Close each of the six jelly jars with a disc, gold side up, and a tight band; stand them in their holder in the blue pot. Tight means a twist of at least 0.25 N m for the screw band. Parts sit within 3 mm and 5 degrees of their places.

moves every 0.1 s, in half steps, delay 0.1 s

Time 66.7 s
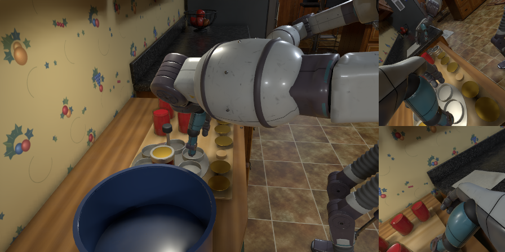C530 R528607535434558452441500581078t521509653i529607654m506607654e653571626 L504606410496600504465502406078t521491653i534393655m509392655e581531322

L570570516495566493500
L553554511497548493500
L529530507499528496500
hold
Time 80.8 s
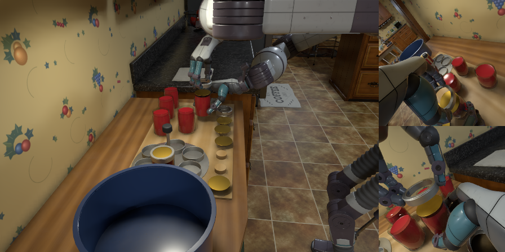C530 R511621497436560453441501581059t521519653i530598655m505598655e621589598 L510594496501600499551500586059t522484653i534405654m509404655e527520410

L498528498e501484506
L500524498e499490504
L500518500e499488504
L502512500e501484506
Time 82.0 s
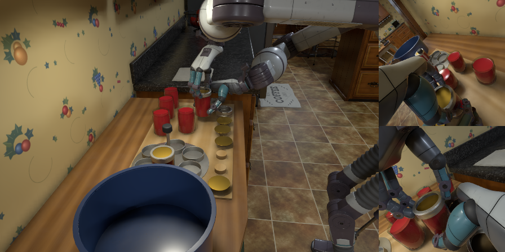C530 R511621497436560453441501581059t520519653i530598655m506598655e621589598 L509602496501600500555499583059t522484653i534405654m509404655e527513411

L500502502502602500500
L500502502502614502500e524476403
L500504502504616503500
L502502502504616503500e537498378
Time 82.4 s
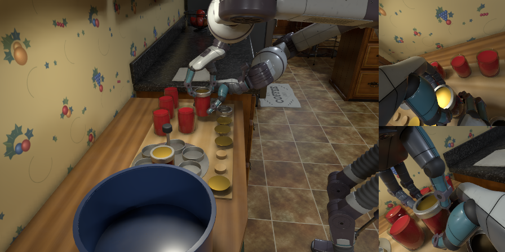C530 R511621497436560453441501581059t521519653i529598655m506598655e622589598 L509602497501600499595499532059t521484653i533405654m509404655e530509398

L502504502504616501500e541500385
R502496498 L502502502504608501500
L502498502506596501500e535494423
L504508501504584501500
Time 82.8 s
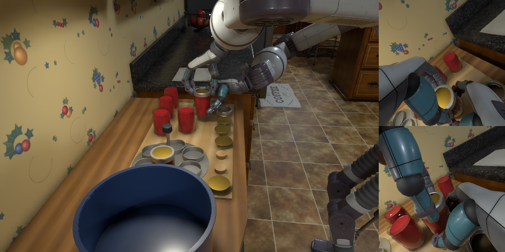C530 R511621497435560453442501581059t521519653i529598655m505598655e622588598 L509602498500600499590499456059t521484653i533405654m509404655e537507377

L502504502504570501500
L500496502504558501500e512470490
L502502502504552499500e508458501
L502502502504550499500
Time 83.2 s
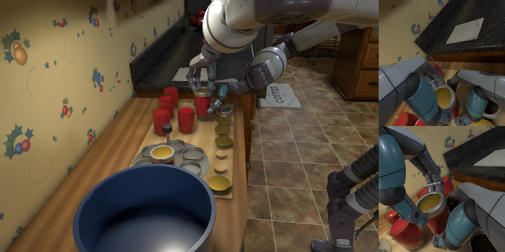C530 R511621497436560453441501581059t521519653i529598655m505598655e621590598 L510603498500600499556500417059t521484653i533405654m509404655e540504371

L500498502504550501500e500504500
L502508500502548500500e495538491
L500506500502548498500
L498496502504546501500
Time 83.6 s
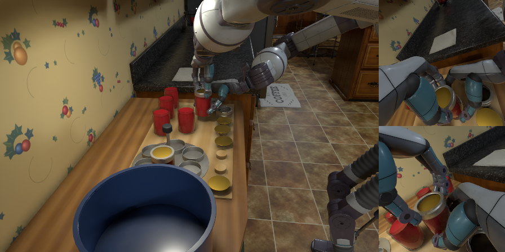C530 R512622497436560453441501581059t521519653i529598655m505598655e622590598 L511603498500600500525500403059t521484653i534405654m509404655e540503371

L502500502504548501500
L504502503502556498500
L504500503502566498500e483558519
L504502501504572499500
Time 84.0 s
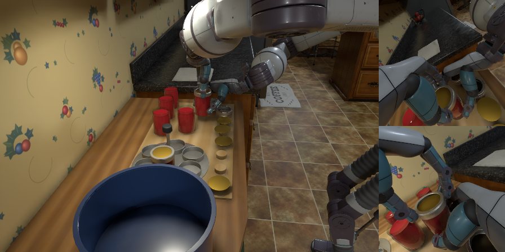C530 R511621497435560453442501581059t520519653i529598655m505598655e622590598 L510603498500600500491500400059t522484653i534405654m509404655e539513370

L504504501504584501500e473542550
L504502501502598500500
L504500501500610500500e461526597
L506504501500616498500e462520609
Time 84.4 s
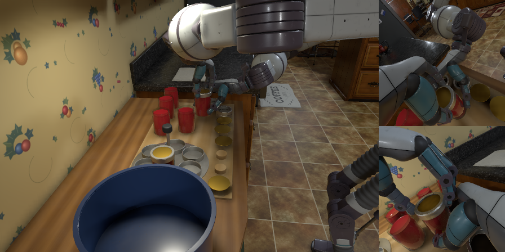C530 R511621497435560453441501581059t520519653i529598655m506598655e622589598 L510603497499600501438501422059t522484653i534405654m509404655e534521379

L504502501500618498500
L504502501498616498500e473504613
L502500498498616500500e480492608
L502500498498616502500
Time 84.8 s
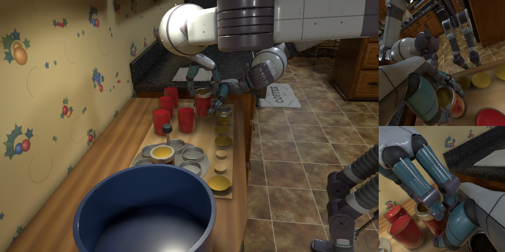C530 R511621497436560453441501581059t520519653i529598655m506598655e622590598 L511603497501600503400501491059t522484653i534405654m509404655e528524400

L502504498498604502500e489490577
L502502500496582499500
L500500498496550499500
L500498498498522502500
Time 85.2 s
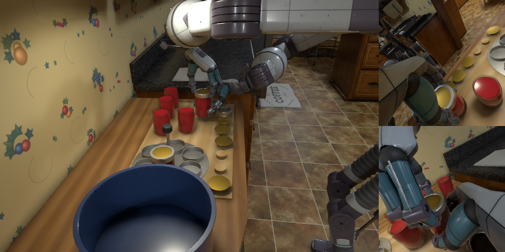C530 R512621497436560453441501581059t520519653i530598655m506598655e621590598 L511603496502600502418500558059t522484653i534405654m509404655e526522415

Rt506531494m500487497
L502502500498502500500
hold
Lt500480498i499508499
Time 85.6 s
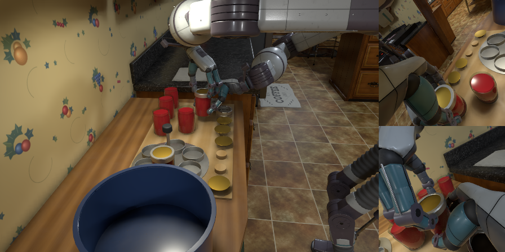C530 R511621497435560453441501581059t521519653i530597655m505597655e621590598 L511603496501600501424500565059t522484653i534405654m509404655e526521416

L502500500500502500500t500491500i500504500m500505499
L502500498502504500500t500501500i500499500m500500501
L502500498502506500500m500499500
L502500498500506500500
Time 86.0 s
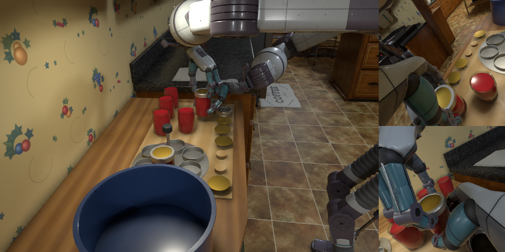C530 R511621497435560453441501581058t522519653i529598655m505597655e621590598 L511603496501600501425501567061t523486653i534405655m509404655e526521417

L502498500500490500500t500499500i500499500m500498500e500496498
Rt503532494 L502492502500466500500t499500500i500498500m500498500e502496486
L502486502500434498500t499503500i500494500m500494500e504502466
L502484500500408498500t499506500i500490500m500490500e505506444
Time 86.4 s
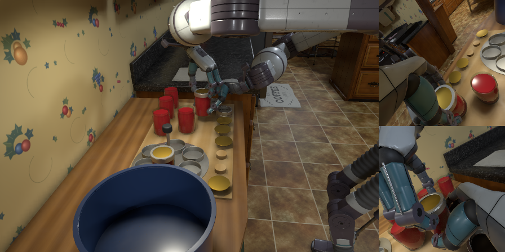C530 R511621497435560453441501581058t522518653i529598655m505597655e621589598 L511603496501600501420500560065t523488653i534403654m509402655e526521416

L500488498500390498500t499507499i500491500m500492499e509510420
L500492500500384498500e516508405
L500496502502384498500t499500500e522504394
L499498504502384498500t500497500
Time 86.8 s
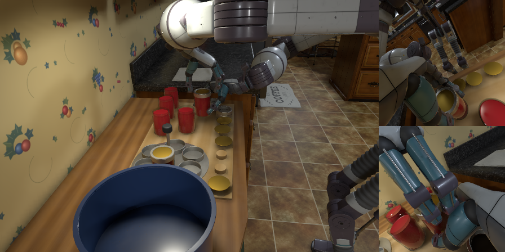C530 R511621497436560453441501581058t522518654i529598655m505597655e622589598 L511600497500600500400500494081t521495653i534393655m509394654e528522402

L499498504502384498500e535494386
L498496502504384499500t500497500e541480389
Rt502532493 L498496502504392499500
L500500500504406499500e535470425
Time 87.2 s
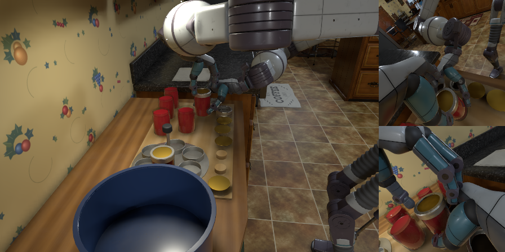C530 R511621497436560452441501581058t522518654i529598655m505597655e622589598 L511600498501600499436500423079t521492653i534393654m510393654e534520382

L498496502504418501500
L498498502504428503500e524450464
L500498502502440502500
L500498500502448502500e513446494
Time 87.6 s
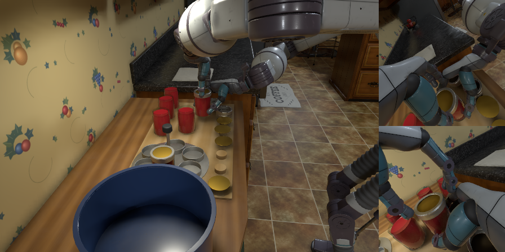C530 R511621497436560453441501581058t521519653i529598655m505597655e621590598 L510601498501600500491500400078t521491653i534393654m509393654e539512371

L498498500502452500500
L498498500502452500500e508462501
L500500500500452500500e505492493
L500500500500450502500e503526482
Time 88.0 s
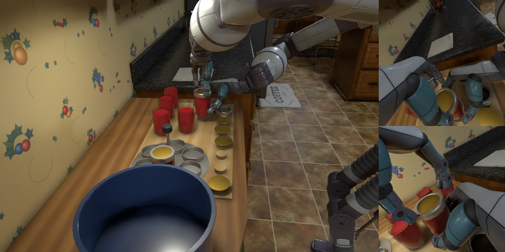C530 R511621497436560453441501581058t521519653i529598655m505597655e621589598 L510600498501600501526501403078t521491653i534393654m509393654e541502370

L498498498500448502500e501546480
L498500498500448502500
L496496499500442502500
L498500500498432502500
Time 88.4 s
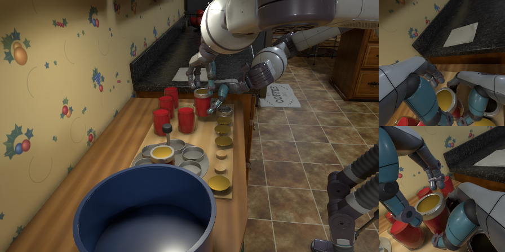C530 R511621497436560453441501581058t521519653i529598655m505597655e622589598 L510600498501600501558500419078t521491653i534393654m509393654e541509367

L498500500498422502500
L498500500498410500500e469502564
L498500498498396500500
L500498498496388501500e456496606
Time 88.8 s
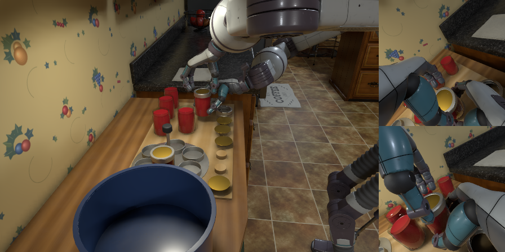C530 R511621497436560453441501581058t521519653i529598655m505597655e622589598 L509601497502600502592499460078t521491653i534393654m509393654e537512374

L502500498496386501500e458502619
Rt502531494 L502500498494400501500
L500496498494422499500
L503500496494454499500e487504553
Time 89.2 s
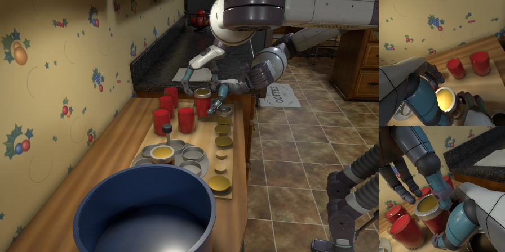C530 R511621497436560453441501581058t521519653i529598655m505597655e621590598 L509600497500600503594499535078t521491653i534393654m509393654e530513394

hold
L502498498496496499500
hold
hold
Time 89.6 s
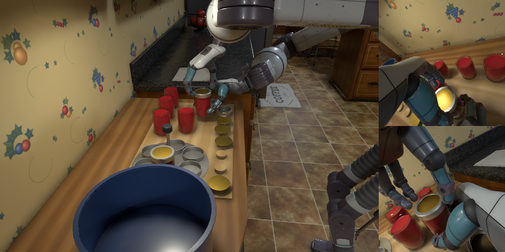C530 R511621497436560453441501581058t521518653i529597655m505597655e621589598 L509600496500600501585499553078t521491653i534393654m509393654e529513401

hold
hold
L502510498t500496500i500503500m500502500
L502520498t500493500i500506500m500506500
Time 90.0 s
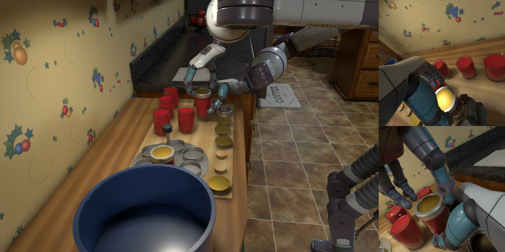C530 R511621497436560453441501581058t521518653i529597655m505597655e621590598 L509600497501600500585499553078t521491653i534393654m509393654e529513401

L502518498500502500500t500490500i500509500m500509500
L500506500500508500500t500489500i500510500m500510500
L500500500500522500500t500501500i500506500m500506500
L500500500502540500500t500494500i500502500m500501500e510490463
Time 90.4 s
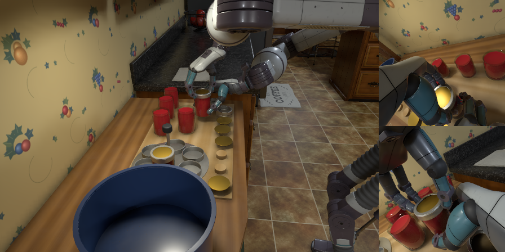C530 R511621497436560453441501581059t521518653i529597655m505597655e621590598 L509603496501600500586499552062t521484653i534401655m509401654e529515401

L502500500502568500500t501481498i499506499m500505499
L500500500502594502500t502469495i499510498m500509497e528488405
L502502500502608502500i499512498m500511497
L500500500504612501500t502469494i499516498m500514497e543496390
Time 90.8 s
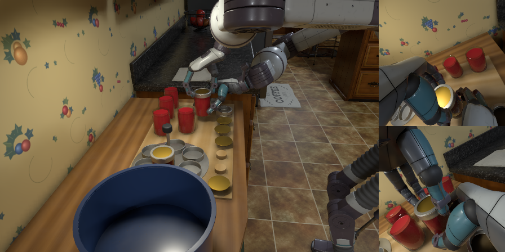C530 R511621497436560453441501581058t521519653i529598655m505597655e621589598 L509603497501600499599499510060t521482653i534402654m509402654e532513390

L500498500504606501500
L500498500506596501500e537494425
L502502502504584501500
L500500502504568501500e519472473
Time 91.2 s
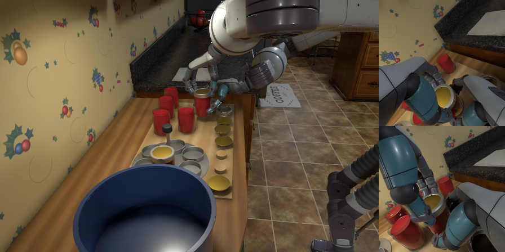C530 R511621497436560453441501581058t521519653i529598655m505597655e621590598 L510604497500600499581499441059t521482653i534403654m509403654e539512372

L498498502504558499500
L500496502504552499500e506468501
L502506500502552498500
L500500502502550500500
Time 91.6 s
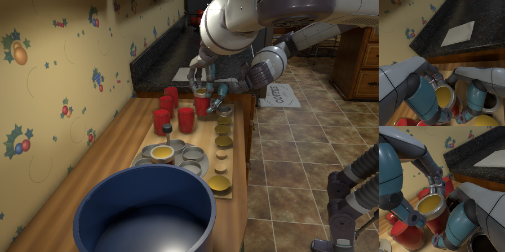C530 R511621497436560453441501581058t521519653i529598655m505597655e622589598 L510603497500600500547500412059t521482653i534403654m509403654e541506369

L497492504504548501500e499524496
L500498502502548498500e496556489
Rt501531493i501480496m501487496 L500502500502548498500e493576491
L500502500502550498500e492578497
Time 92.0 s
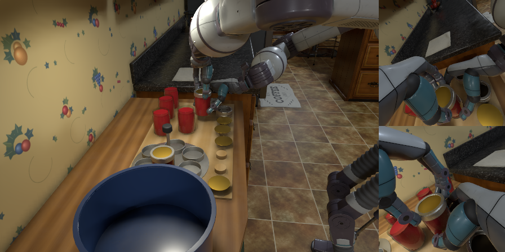C530 R511621498435560453442501581058t521519653i529598655m505597655e621589598 L510603497500600500515500401059t521482653i534403654m509403654e540509368

L502500502504560501500
L502498502504570501500
L504502503502576498500
L502500502500588498500e469532566
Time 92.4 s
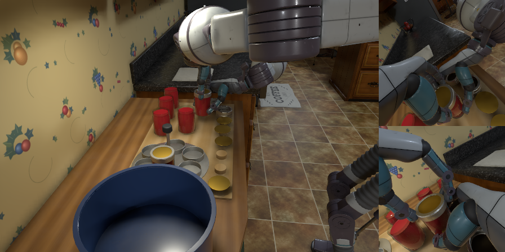C530 R511621497436560453442501581058t520519653i530598654m505598654e621589598 L510604497500600501474501403059t521482653i534403654m509403654e538523370

L502500502500602500500
L503500505500608500500e460516603
L504502503500608500500
Rt504531494 L504498503498592500500e472500595
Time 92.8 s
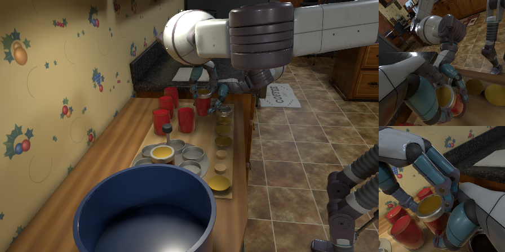C530 R511621497436560453441501581058t519519653i530597654m505598654e622589598 L510604496500600502420501440059t521482653i534403654m509403654e532529385

L504498503498570500500
L504500501498542498500
Rt499533494i500483498m501490499 L502502498498520498500t492469494
Lt489469494
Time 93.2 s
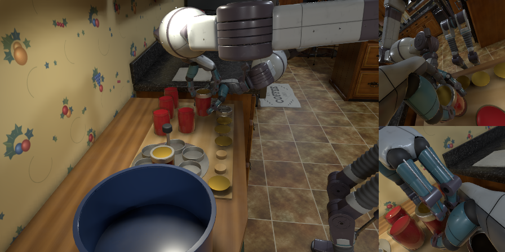C530 R511621497435560454443501582058t524517654i530595654m505595653e621590597 L510604497501600503401501485058t531482653i534403654m507405654e529529398

Rt497533493
R500498500t497528495i500486498m501492499 Lt488470494
Rt499512499i500494500m501497500 L502500498498508500500
Rt500499500i500501500m500499500 L502500498500510500500t487470493
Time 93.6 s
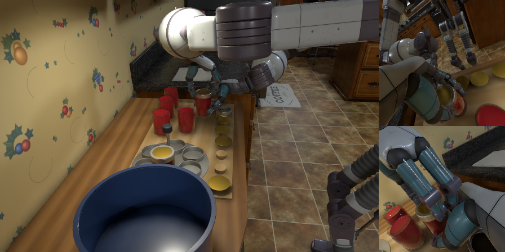C530 R511621497435560455443500582058t524517654i530595654m505595653e621590597 L510604497501600502401501486058t530482653i534402654m507405654e528529399

Rm500501500 L502500500500510500500
R502500502 L500500500500510500500
Rt500499500i500501500 L500498500500510500500t500471495m502516496
R502498502t500498500i500502500m500501500 L500496500
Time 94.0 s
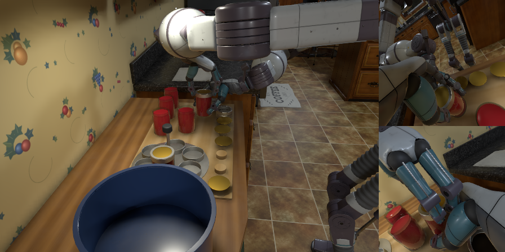C530 R511621497435560454442500582062t524515654i530597654m505597653e621590597 L511604497502600501400502491058t516481653i535403654m508401655e528529401

R516484513t500494500i500506500m500506500 L502470500500500500500t503471495i497514498e501480496
R534466528t499492499i500510500m501511500 L502438500500492500500e502466486
R536438549500496500500t498493499m501510501e533460556 L495400493502488502500e506452477
R522420564t498498500i500503500m501504501e532442564 L486380486502486502500t505470494m500516496e509450471
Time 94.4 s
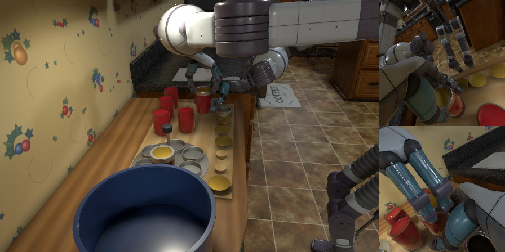C530 R514618499435560453442500581073t524510654i530604654m505603654e623588601 L510599497502600501400502491058t516481653i535404655m509401655e528526400

R478416569500494500500t499502500e519432556 L462388463500476500500e513454458
R437434564498492500500t499503500e504436539 L437420439500462498500e517470444
R404460563498492502500e492448525 L415458417500450498500t505470494e522488431
R394480561500492502500e489458514 L404482409500446500500e524496429
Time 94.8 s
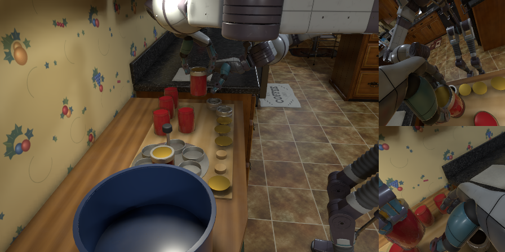C530 R512603513437560451439500579078t522508653i530607654m506607654e628576611 L504578490501600501404501474058t518481653i535403655m509401655e530518392

R410498556500492502500e491474507 L406500405500444500500e524506431
R432500545500494502500e491484503 L410500406500442500500e527504434
R463504528e496494499 L421510402500442500500t505470494e530508430
L430522397500442502500e532512428
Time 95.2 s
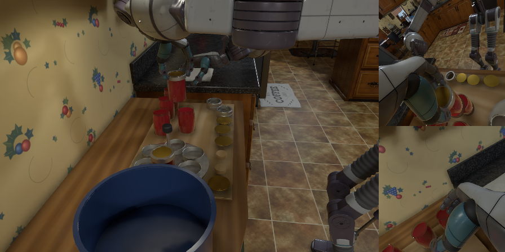C530 R493601524439559447434500576078t521509653i530607654m506607654e626570613 L484577472501600502421502438058t519481653i535403655m509402655e535518378

L441536391500444502500e539516421
L452548387500446502500e544518420
L462556386502448502500e548520419
L466554389502450502500e551520423
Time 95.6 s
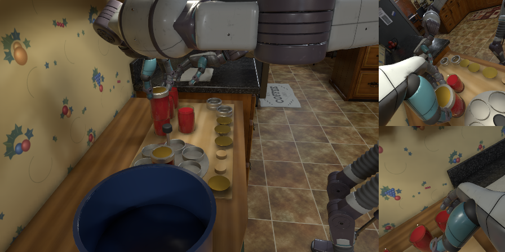C530 R492601525439559447434500575078t521509653i530607654m506607654e625570613 L471585450501600501451501413059t521481653i535403655m509402655e542521363

L470560390500450502500e550522429
L471558392500452502500e547520437
R500500500 L475550409500458502500e539518450
L479538430500468502500e533512463
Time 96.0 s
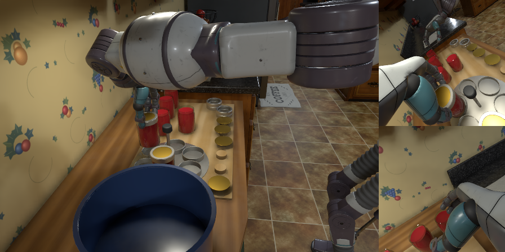C530 R492601525439559447434500576078t521509653i530607654m506607654e625570613 L464596428500600501485501401059t521481653i535403655m509402655e552526349

L488520462500482502500e517504481
L496504485500492502500
hold
hold
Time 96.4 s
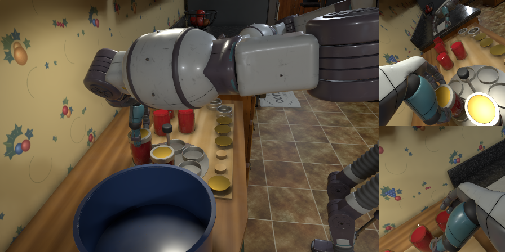C530 R492601525439559447434500576078t521509653i530607654m506607654e625570613 L461602418499600502501502400059t521481653i535403655m509402655e556527344

Lt503470494i496515498
hold
hold
R500500500
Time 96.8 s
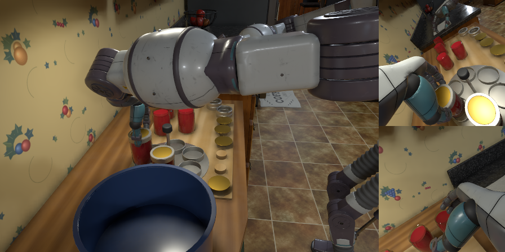C530 R492601525439559447434500576078t521509653i530607654m506607654e625570613 L461602418499600501501501400059t521481653i534403655m509402655e556527344

hold
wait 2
L505512497
L507528493
L507538493
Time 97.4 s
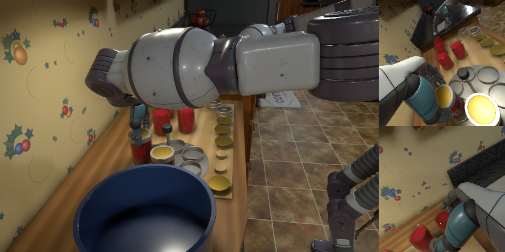C530 R492601525439559447434500576078t521509653i530607654m506607654e625570613 L461603418499600501500501400059t521481653i534403655m509402655e556527344

L503532496
R500498500 L502518500
L502506500
hold
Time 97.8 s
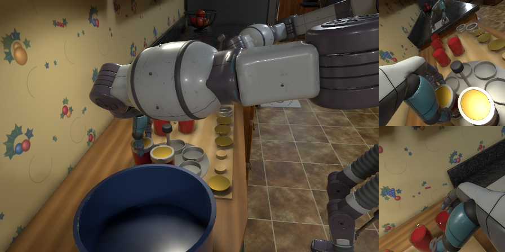C530 R491601525439559447435500576078t521509653i530607654m506607654e625570613 L462610417499600501501501400059t522482653i534403655m509402655e556530344

hold
L500500500500502500500t502477496i498512498m501511497
L500500500500504500500t501492499i499504499m500504499
L500500500500506500500t500501500i500499500m500499500
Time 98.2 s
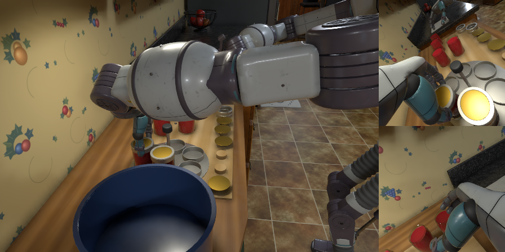C530 R492601525439559447434500576078t521509653i530607654m506607654e625570613 L462610417499600501500501400059t522482653i534403655m509402654e556530344

L500498500500506500500
L500488500t499500500i500499500
L500476500500502500500t499500500m500499500
L500466500t500502500i500497500m500497500
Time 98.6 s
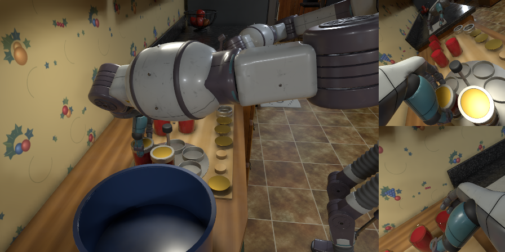C530 R492601525439559447435500576078t521509653i530607654m506607654e625570613 L462609417499600501497501400063t522484653i535401655m508400655e556530344

L502460500t500507500i499494500m500493500e503482496
L506450499500496500500t500508500i499492500m501492500e512476488
L515438494500486500500i499495500m501495500
L542434481500462500500t500502500i500498500m500499500
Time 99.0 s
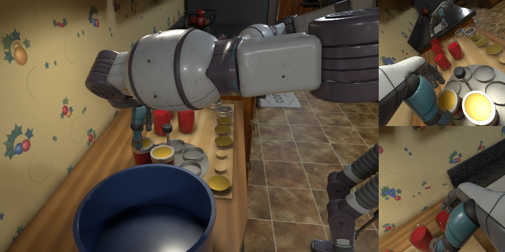C530 R492601525439559447434500576078t521509653i530607654m506607654e625570613 L462601417499600501497501400075t521490653i534395655m509394655e557527343

L572442469500438498500
L587448464500426498500
L586458468502428500500
L582476471502430500500
